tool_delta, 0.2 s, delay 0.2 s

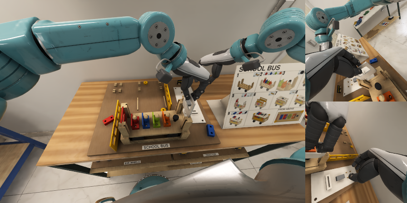R 206 269 338, 0 100 1, -67 0 74, 23, tips 15 28 125, 24 66 125, 6 66 125. L 128 252 234, 10 99 -5, -98 9 -17, 1, tips 15 -39 125, 24 -55 126, 6 -56 125. Base. Head -16 50. Camera 483, 0 77 64, 100 0 0

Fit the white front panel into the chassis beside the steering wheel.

R500500500500500500501t500500500i500500500m500501500 L502501504500497500499t501494498i499504499m500502499 B500500500 E501500
